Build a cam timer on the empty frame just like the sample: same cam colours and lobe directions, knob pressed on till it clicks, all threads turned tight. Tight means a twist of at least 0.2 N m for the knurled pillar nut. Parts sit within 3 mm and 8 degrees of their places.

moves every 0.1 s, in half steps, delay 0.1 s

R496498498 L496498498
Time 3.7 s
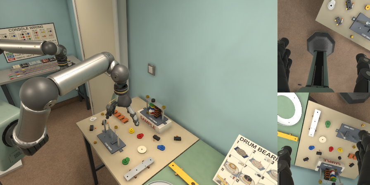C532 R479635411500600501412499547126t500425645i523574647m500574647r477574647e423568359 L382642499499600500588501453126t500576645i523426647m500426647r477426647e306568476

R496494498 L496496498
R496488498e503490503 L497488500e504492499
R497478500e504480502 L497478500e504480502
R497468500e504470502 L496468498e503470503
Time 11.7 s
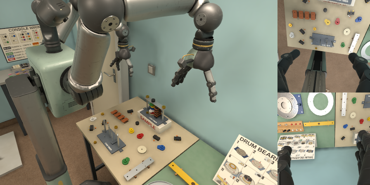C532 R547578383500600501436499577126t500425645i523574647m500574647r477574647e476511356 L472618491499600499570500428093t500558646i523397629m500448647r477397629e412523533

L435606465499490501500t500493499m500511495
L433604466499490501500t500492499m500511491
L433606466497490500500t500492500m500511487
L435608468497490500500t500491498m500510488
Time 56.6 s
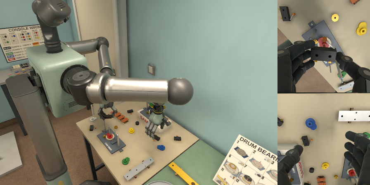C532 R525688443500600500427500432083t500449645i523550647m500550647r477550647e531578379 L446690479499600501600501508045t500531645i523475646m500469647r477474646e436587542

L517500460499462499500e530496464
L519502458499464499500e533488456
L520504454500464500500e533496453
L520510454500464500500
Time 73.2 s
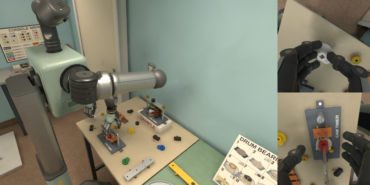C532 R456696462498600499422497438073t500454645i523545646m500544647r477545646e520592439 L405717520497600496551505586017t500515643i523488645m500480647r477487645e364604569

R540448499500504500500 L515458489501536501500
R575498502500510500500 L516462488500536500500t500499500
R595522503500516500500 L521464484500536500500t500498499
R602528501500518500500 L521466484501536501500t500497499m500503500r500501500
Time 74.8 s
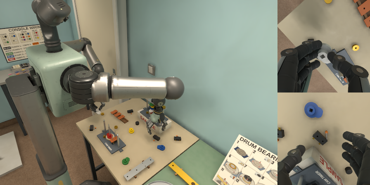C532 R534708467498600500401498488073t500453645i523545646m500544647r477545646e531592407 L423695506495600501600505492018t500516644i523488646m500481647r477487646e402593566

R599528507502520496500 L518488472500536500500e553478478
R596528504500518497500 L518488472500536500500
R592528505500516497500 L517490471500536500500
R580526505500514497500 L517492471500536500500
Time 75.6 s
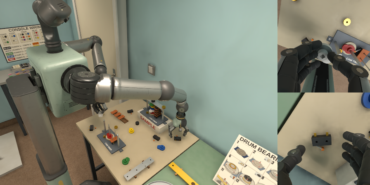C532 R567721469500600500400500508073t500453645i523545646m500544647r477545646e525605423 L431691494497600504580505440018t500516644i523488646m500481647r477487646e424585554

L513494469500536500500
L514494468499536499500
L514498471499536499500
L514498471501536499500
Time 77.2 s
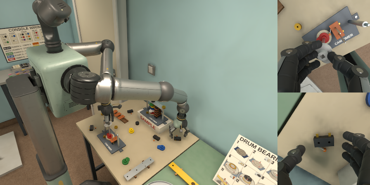C532 R567722469500600500400500509073t500453645i523545646m500544647r477545646e525605422 L447693470502600505501504400018t500516644i523488646m500481647r477487646e445587531

hold
hold
hold
L496498501
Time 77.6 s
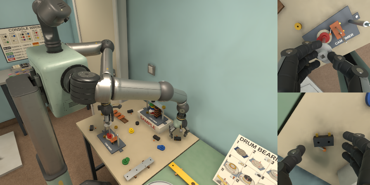C532 R567722469500600500400500509073t500453645i523545646m500544647r477545646e525605422 L447693470502600505501505400018t500516644i523488646m500481647r477487646e445587531

R494498500 L494498503
hold
hold
hold
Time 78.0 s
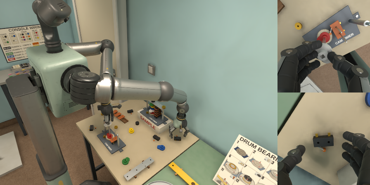C532 R567722469500600500400500509073t500453645i523545646m500544647r477545646e525606422 L447693471502600504501504400018t500516644i523488646m500481647r477487646e444587532

hold
L500496500497502508500
L503492500496502517500
L501492501498502513500
hold
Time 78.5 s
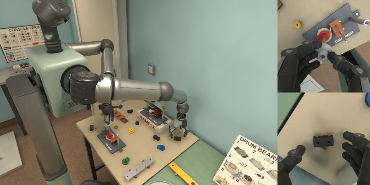C532 R567722469500600500400500509073t500453645i523545646m500544647r477545646e525606422 L448692471494600503500503400018t500516644i523488646m500481647r477487646e444586532

hold
hold
L497500500
L497504500
L497506500
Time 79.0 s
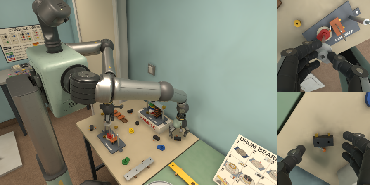C532 R567722469500600500400500509073t500453645i523545646m500544647r477545646e525605422 L448692471494600503500503400018t500516644i523488646m500481647r477487646e444586532

L497508500
L497510500
L496510498
L497510500
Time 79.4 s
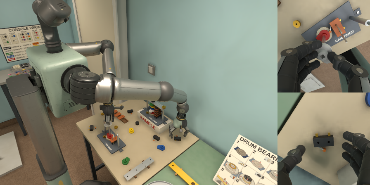C532 R567722469500600500400500509073t500453645i523545646m500544647r477545646e525606422 L448695471494600503500503400018t500516644i523488646m500481647r477487646e444588532

L496510501
L496508501
L497508500
L497510500
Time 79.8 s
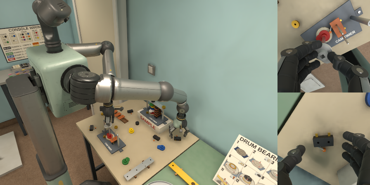C532 R567722469500600500400500509073t500453645i523545646m500544647r477545646e525606422 L448697471494600503499503400018t500516644i523488646m500481647r477487646e444590532

L497510500
L497510500
L497510500
L497506500
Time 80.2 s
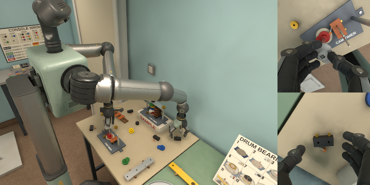C532 R567722469500600500400500509073t500453645i523545646m500544647r477545646e525606422 L448699471494600503500503400018t500516644i523488646m500481647r477487646e444591532

L497502500
hold
hold
hold
L496516501499498501500
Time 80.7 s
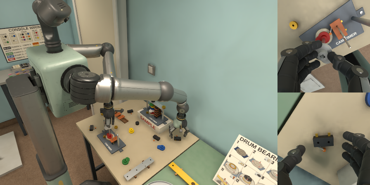C532 R567722469500600500400500509073t500453645i523545646m500544647r477545646e525606422 L448700470494600503500503400018t500516644i523488646m500481647r477487646e444592531

L496532501
L496544501
L497550500
L496550501
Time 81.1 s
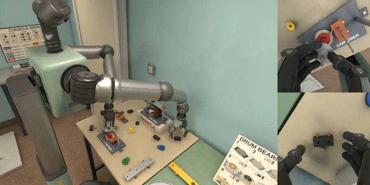C532 R567722469500600500400500509073t500453645i523545646m500544647r477545646e525606422 L447708471493600502500502400018t500516644i523488646m500481647r477487646e444599531

L496546501t500496499r500501500
L496536501t500497499
L497524500t500496499i500501500m500504499
L497510500t500495499m500505499r500501500
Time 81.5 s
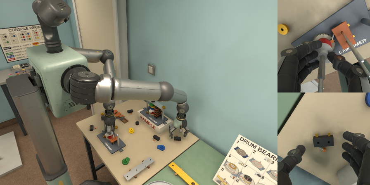C532 R567722469500600500400500509073t500453645i523545646m500544647r477545646e525605422 L447717471493600502500502400017t500516644i523488646m500481647r477487646e443604529

L496502501t500496499
Lt500498499m500504498r500499500
Li500499499
R494500500t500502500i500498500m500499500r500498500 Lt500498499i500499500m500503499r500499500
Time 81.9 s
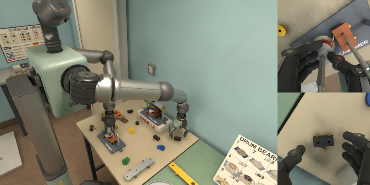C532 R567722469500600500400500509073t500453645i523545646m500544647r477545646e525606422 L447718471493600502500502400017t500516644i523488646m500481647r477487646e443605530

R496520501t500506500i500495500m500495500r500494500 L497498500t500499500i500499500m500501500r500501500
R496538501497500500500t500509500i500491500m500492500r500491500 L497496500t500499500i500500501m500500501r500501500
R496536501t500511500i500489500m500489500r500489500 L497494500t500501500m500499500r500499500
R497522503t500512500i500488500m500488500r500489500 L496494501i500499500m500499500
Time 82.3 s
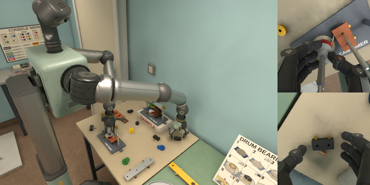C532 R567728469499600499400499509062t500459645i523539646m500539647r477539646e521612428 L448718471493600502500502400019t500517645i523488646m500480648r477488646e443604530

R496508498501500499500t500502500i500499500m500499500r500499500 L497490500t500501500i500498500m500499500r500498500
R494500497t500506499i500497500m500497499r500497500 L499486499t500503500i500496500m500497500r500497500
Rt500502500i500498500m500497500r500498500 L499478499t500507500i500491500m500494500r500492500
Rt500505500i500495500m500495500r500495500 L497472500t500507500i500490500r500491500
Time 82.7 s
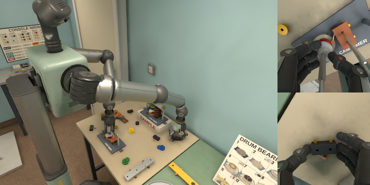C532 R567730469500600500400500509049t500466645i523533647m500533647r477533646e521613428 L447715471493600502500502400022t500519645i523485646m500478647r477485646e443602530

Rt500501500i500499500m500499500r500499500 L497472500t500506500m500498499
Rt500504500i500499500m500498500r500499500 L499474501
Rt500507498i500498499m500497499r500498499 L497482500
Rt500508498m500496499 Lr500499501
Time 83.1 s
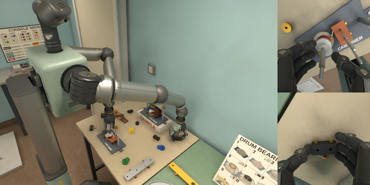C532 R567730469500600500400500509046t500468645i523530647m500532647r477530646e521613428 L448710471493600502500502400032t500525645i523476646m500475647r477477646e443599531

Rt500509498i500496499m500493498r500496499
Rt500507499m500492499r500497500
Rm500491498
Ri500498500m500490498r500498500
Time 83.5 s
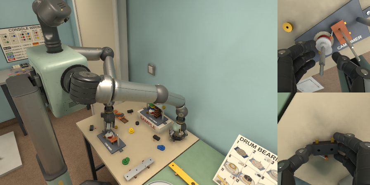C532 R567730469500600500400500509045t500471644i523527646m500533647r477527646e521613428 L447709471493600502500502400032t500525645i523476646m500476646r477476647e443599531

hold
Rm500490499
R487490498m500492499 L497484500t500504500i500496500m500497500r500496500
R472474496500498500500t500505499 L497458500t500507500i500493500m500493500r500493500e503464506
R445460493500492500500m500493499r500501500 L497430500t500510500i500490500m500490500r500490500
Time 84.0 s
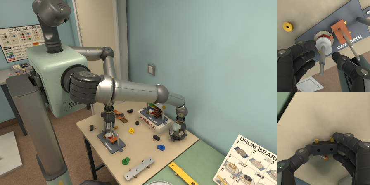C532 R565729469500600500400500509045t500470644i523526646m500533647r477526646e523610424 L447707471493600502500502400035t500527645i523474647m500474647r477475647e444595531

R417454492500488500500i500500501e532460435 L499406499t500512500i500489500m500489500r500489500
R401454493500484500500t500504499 L495414507500494500500t500513500i500488500m500488500r500488500
R394456494500482500500m500492499 L495442524500486500500t500513500i500488500m500488500r500488500
R394460494499480501500m500493499 L495480539500476500500t500513500i500488500m500488500r500488500
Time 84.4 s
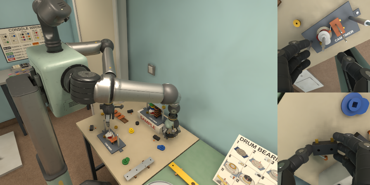C532 R548720468501600500400501499045t500470644i523526647m500533647r477526646e530601410 L447690472493600502504502400060t500539645i523462647m500461647r477462647e442583536

R393458495499478501500t500503500 L496506549500468500500t500511500i500490500m500490500r500490500
R394458494499476501500 L496518552500464500500t500507500m500494500
R396460493500476503500i500501500 L496520549501462499500
R396460493500476503500r500501501 L495518545500462497500
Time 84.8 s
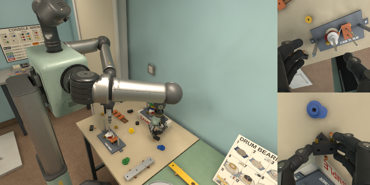C532 R525711467501600499402501482045t500469645i523526647m500532647r477526646e531596405 L447691482493600500528502404082t500551645i523451647m500451647r477451647e434585545

R393460490500476500500m500494499e501482513 L495516542500462497500
R394460491500476500500t500503499e499482523 L495516539501462499500
R394460494499476501500e497484532 L495518539501462499500
R397460494499478501500m500495499e495484539 L495516539501464499500
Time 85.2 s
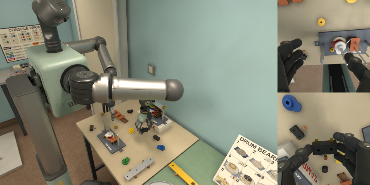C532 R503702465501600500407501464045t500469645i523527647m500532647r477528647e531593409 L447695491494600499554503416083t500551645i523450647m500450647r477450647e426588552

R397462494499478501500m500494499e492482551 L497514538501464499500
R397462491499478501500t500504500m500493499e486480562 L497514535501462499500
R396460490500478500500e480488567 L496516534500462500500
R397460491500480500500t500505500i500499500e476486574 L496514534501464499500
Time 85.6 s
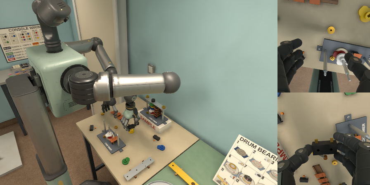C532 R480694463500600500414500449045t500469645i523527647m500532647r477528647e528589422 L447698500495600498576503435083t500551645i523450647m500450647r477450647e419590557

R396462493499484501500t500505499m500494499r500499500e462478589 L496514534501464499500
R410478493499486501500t500504499 L497514535501462499500
R434508493500490500500t500503499i500501500m500495499r500501500 L497514535501462499500
R462534494500496500500t500502499 L497514532501462499500
